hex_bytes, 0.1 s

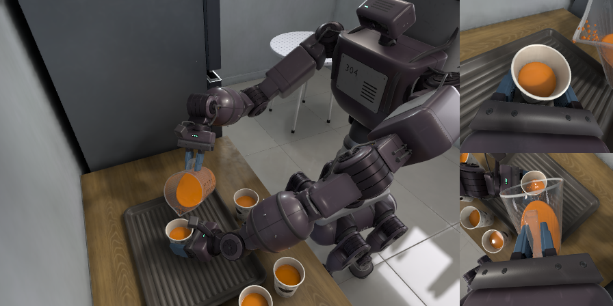R -104 582 620, -14 78 -61, -98 -1 21, 17. L -132 727 476, -87 35 33, 36 0 93, 62. Camera 777, 0 65 76, 100 0 0

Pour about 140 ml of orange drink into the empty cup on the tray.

7D97F87D37F489E808FFF8007FF7FF800800800582
